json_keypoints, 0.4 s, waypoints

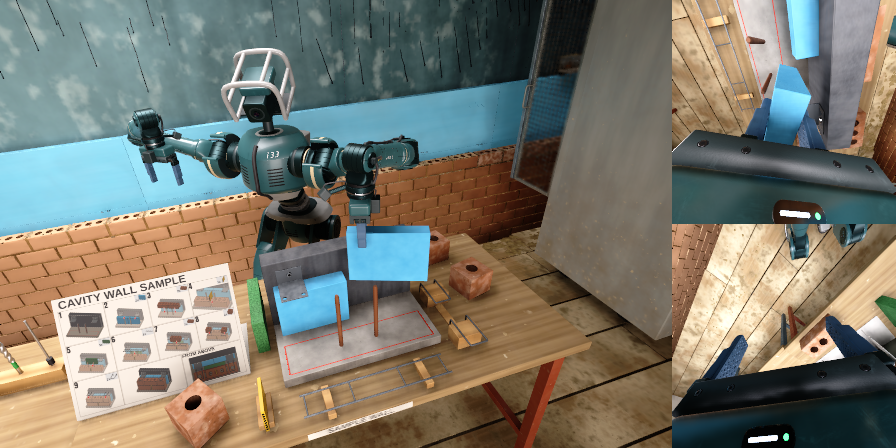R 301 -267 1100, 1 1 -100, 0 100 1, 110. L 416 483 1068, 0 0 -100, -96 -27 0, 36. Base. Camera 1122 742 1555, -78 -36 -51, -38 92 -7
{"right": {"points": [299.5, -268.0, 1219.6, 300.6, -332.1, 1099.2, 300.6, -202.1, 1100.1]}, "left": {"points": [416.0, 482.8, 1187.7, 389.2, 475.7, 1067.7, 442.8, 490.9, 1067.8]}, "base": [0.0, 0.0, 0.000]}

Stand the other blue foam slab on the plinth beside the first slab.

{"right": {"points": [299.7, -267.6, 1219.8, 300.7, -331.8, 1099.3, 300.7, -201.8, 1100.2]}, "left": {"points": [416.8, 482.8, 1068.4, 392.4, 476.3, 948.4, 441.4, 490.3, 948.4]}}
